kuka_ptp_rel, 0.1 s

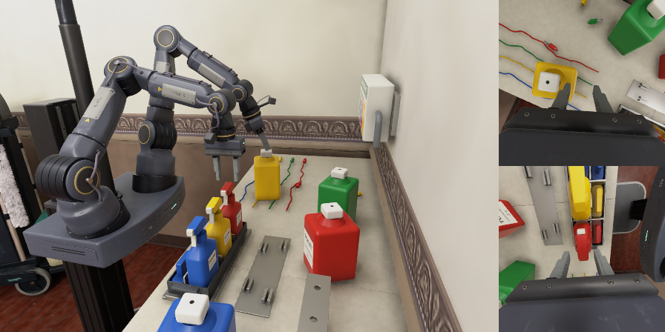R joints -86 69 -79 96 49 76 88, 387 51 239, 1 1 -100, -100 -2 -1, 46. L joints -19 7 -31 115 -31 36 27, 437 343 252, 35 13 -93, 35 -94 0, 43. Torso joints 584. Base. Camera 707 -747 593, -28 89 -35, 96 28 -4

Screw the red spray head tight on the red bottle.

R: PTP_REL {A1 -0.22, A2 -1.70, A3 -1.50, A4 1.45, A5 -1.90, A6 -0.48, A7 -2.13}
